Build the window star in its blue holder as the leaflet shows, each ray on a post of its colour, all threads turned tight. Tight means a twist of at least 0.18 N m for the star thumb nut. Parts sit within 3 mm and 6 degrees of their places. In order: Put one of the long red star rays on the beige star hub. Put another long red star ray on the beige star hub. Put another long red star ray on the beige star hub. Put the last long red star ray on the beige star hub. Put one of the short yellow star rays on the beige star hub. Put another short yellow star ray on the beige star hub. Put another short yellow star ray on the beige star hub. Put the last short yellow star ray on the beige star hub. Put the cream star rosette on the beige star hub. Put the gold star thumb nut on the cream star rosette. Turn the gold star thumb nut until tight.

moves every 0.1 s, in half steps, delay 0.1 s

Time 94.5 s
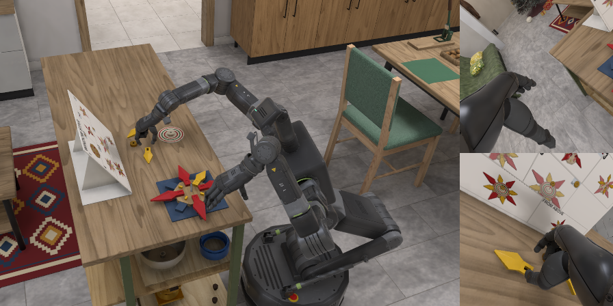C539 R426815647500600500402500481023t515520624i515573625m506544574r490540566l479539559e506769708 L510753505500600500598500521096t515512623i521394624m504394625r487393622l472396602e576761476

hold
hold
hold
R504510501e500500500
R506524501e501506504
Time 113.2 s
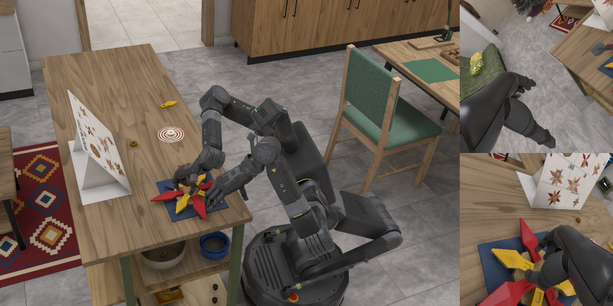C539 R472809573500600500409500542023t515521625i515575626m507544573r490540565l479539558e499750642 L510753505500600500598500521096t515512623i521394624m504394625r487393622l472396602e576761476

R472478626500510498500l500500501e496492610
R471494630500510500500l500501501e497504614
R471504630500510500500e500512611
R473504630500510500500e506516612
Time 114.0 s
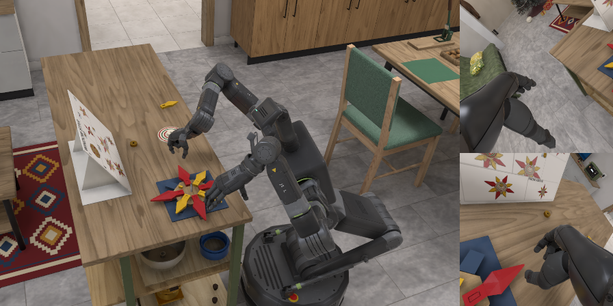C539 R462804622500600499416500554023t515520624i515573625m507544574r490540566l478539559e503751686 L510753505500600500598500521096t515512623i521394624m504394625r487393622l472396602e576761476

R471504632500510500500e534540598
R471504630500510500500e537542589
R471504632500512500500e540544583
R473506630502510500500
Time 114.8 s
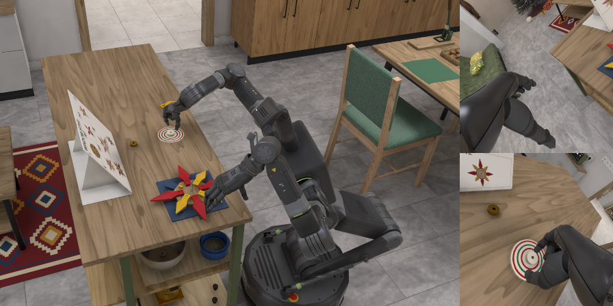C539 R451806673500600500424500565023t515520624i515573625m507544574r490540566l478539559e518770720 L510753505500600500598500521096t515512623i521394624m504394625r487393622l472396602e576761476

R473504630500512502500
R473504630502510502500
R471504630502510502500
R471504629500510500500
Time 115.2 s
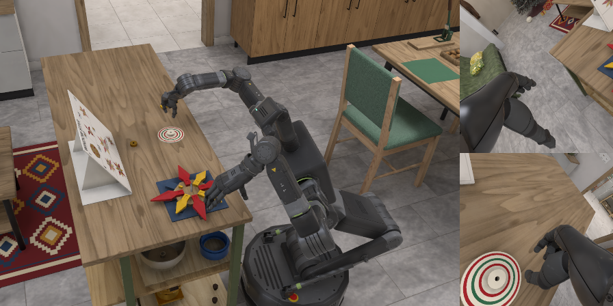C539 R445808699500600500429501570023t515520624i515573625m507544574r490540566l478539559e526779727 L510753505500600500598500521096t515512623i521394624m504394625r487393622l472396602e576761476

R471506629500510500500
R472506626500510502500
R475512620502510502500
R479520605502510502500
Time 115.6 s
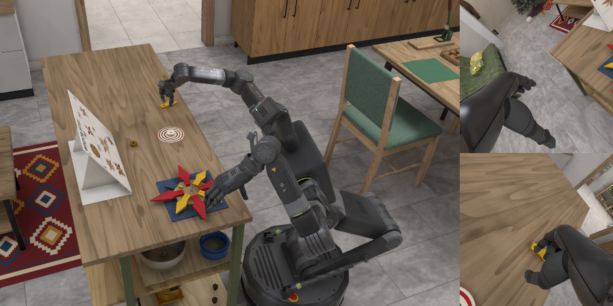C539 R440809725501600499434501575023t515520624i515573625m507544574r490540566l478539559e529783730 L510753505500600500598500521096t515512623i521394624m504394625r487393622l472396602e576761476

R485532569
R491534534
R497524509
hold
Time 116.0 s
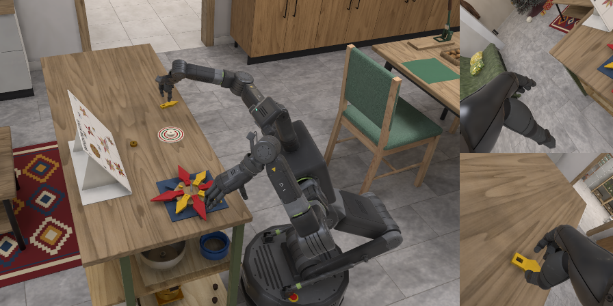C539 R437815741501600500437501578023t515520624i515573625m507544574r490540566l478539559e529786731 L510753505500600500598500521096t515512623i521394624m504394625r487393622l472396602e576761476

hold
hold
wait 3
R501496496
hold
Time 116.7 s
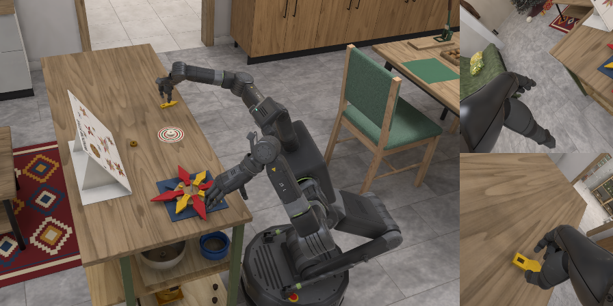C539 R437817741500600500437500578023t515520624i515573625m507544574r490540566l478539559e529786731 L510753505500600500598500521096t515512623i521394624m504394625r487393622l472396602e576761476

hold
hold
R502510498
R502524498
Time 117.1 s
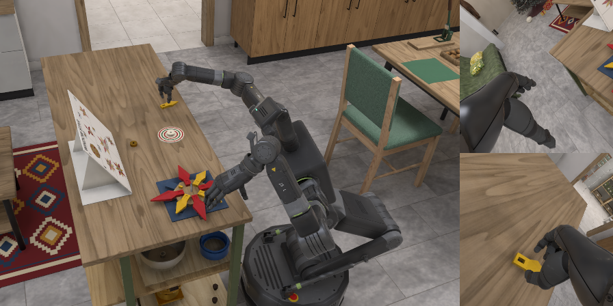C539 R436817740500600500437500578023t515520624i515573625m507544574r490540566l478539559e529786731 L510753505500600500598500521096t515512623i521394624m504394625r487393622l472396602e576761476

R502534500
R502532500t500503500i500497500
R502524500t500505500i500495500
R502516498t500505500
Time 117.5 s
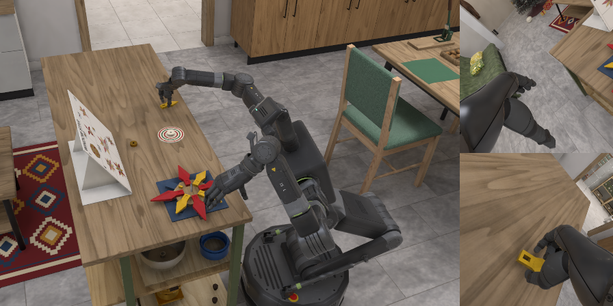C539 R436824740500600500437500578022t515521625i515572625m507544574r490540566l478539559e530788731 L510753505500600500598500521096t515512623i521394624m504394625r487393622l472396602e576761476

Rt500505500i500495500
R502500500t500505500i500495500
Ri500495500
Rt500505500i500495500
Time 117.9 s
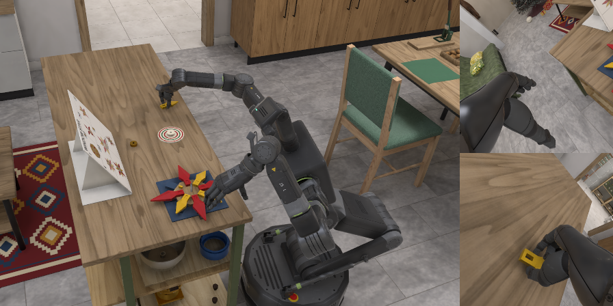C539 R436825740500600500437500578012t515528625i515566626m507544574r490540566l478539559e530789732 L510753505500600500598500521096t515512623i521394624m504394625r487393622l472396602e576761476

Rt500500499i500499500
Rt501513496i502487496m500500499r500500499l500500499
Rt502525491i504475490m500500497r500500497l500500497
R502486498t504534486i506467484l501500497
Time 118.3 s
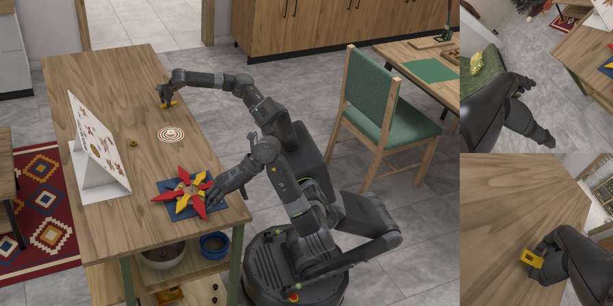C539 R436825740500600500437500578009t515529624i516564625m507544574r490540565l478539559e530789732 L510753505500600500598500521096t515512623i521394624m504394625r487393622l472396602e576761476

R502466498t504533486m500500497r500500497
R504442487500496502500t504533485i506468484m500500497r500500497l501501498
R509424466500488500500m500500497l501501498
R515428433500474500500m500500497r500500497l500500498
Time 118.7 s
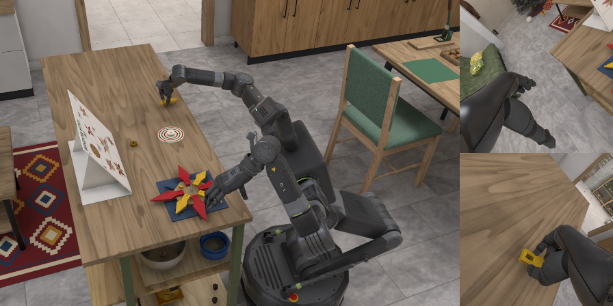C539 R437818739500600500436500577008t515531624i516563625m507544570r490540562l479540556e530788731 L510753505500600500598500521096t515512623i521394624m504394625r487393622l472396602e576761476

R522448399500460500500t504532486m500500497r500500497l500500498
R528474378500452500500
R529490368500448500500t505532486i505467484m500500497r500501497l500501498e511498502
R528496366500446500500
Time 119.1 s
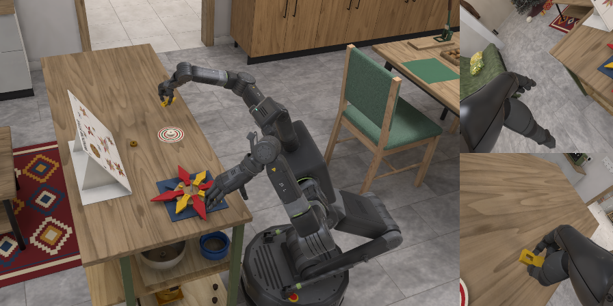C539 R440810719500600500418500557008t514531624i516563625m507544566r490540559l479540553e531787732 L510753505500600500598500521096t515512623i521394624m504394625r487393622l472396602e576761476

R528498366500446500500m500500497l500501498
R529500368498446498500
R528500366498446498500m500501498r500501499l500501499
R528498366498448498500e479480485
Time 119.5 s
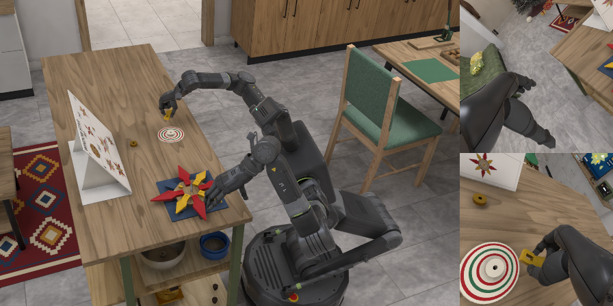C539 R445810693500600500403500523008t515531624i516563625m507544563r490541557l478541551e531786731 L510753505500600500598500521096t515512623i521394624m504394625r487393622l472396602e576761476

R528498366498448500500e472474480
R528496366498446500500r499502499e468474477
R529498368500446500500e463474474
R529498368500446500500e456470465
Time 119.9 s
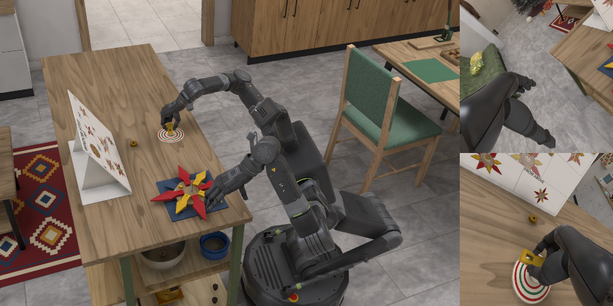C539 R450810666500600500401500487008t515531624i516563625m507545562r490542556l478542551e526782728 L510753505500600500598500521096t515512623i521394624m504394625r487393622l472396602e576761476

R530498365498446498500
R529498368498448498500
R528498366498448500500
R529498368498446500500e443472436
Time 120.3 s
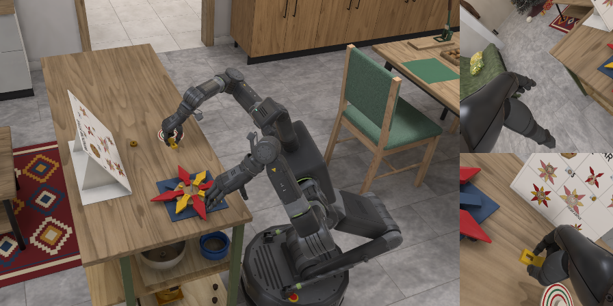C539 R455810640500600501412501453008t515531624i516563625m507545562r490543556l478542551e516776720 L510753505500600500598500521096t515512623i521394624m504394625r487393622l472396602e576761476

R529498368498446500500e442474429
R527498368498448500500e441480423
R527500368498448500500e439488415
R527502372498448500500e445488410
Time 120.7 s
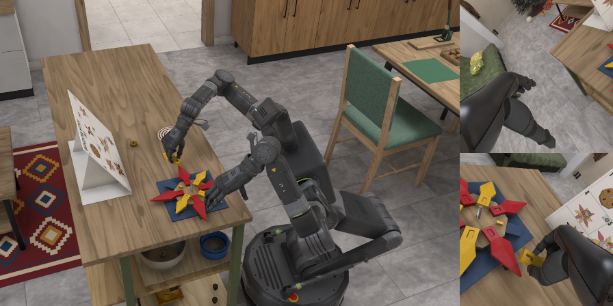C539 R460810614500600501434501425008t515531624i516563625m507545562r490543556l478542551e505771707 L510753505500600500598500521096t515512623i521394624m504394625r487393622l472396602e576761476

R527506382498452500500
R521516407498464500500
R513528443498478500500
R506528475498488500500
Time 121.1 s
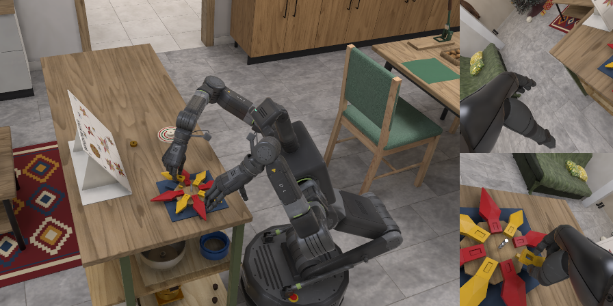C539 R464812592500600500459500409008t515531624i516563625m507545562r490543556l478542551e495770691 L510753505500600500598500521096t515512623i521394624m504394625r487393622l472396602e576761476

hold
Rt506532486
hold
hold
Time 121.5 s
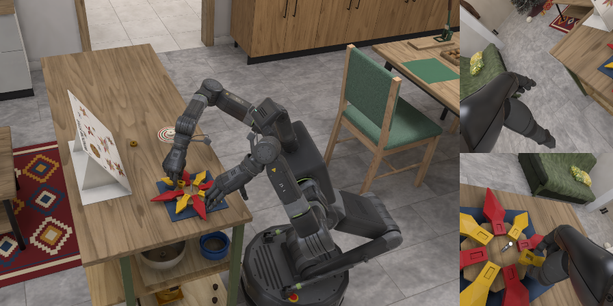C539 R464815590500600500462500407008t516531624i516563625m507545562r490543556l478542551e493772688 L510753505500600500598500521096t515512623i521394624m504394625r487393622l472396602e576761476

hold
hold
R501500504
R501500506
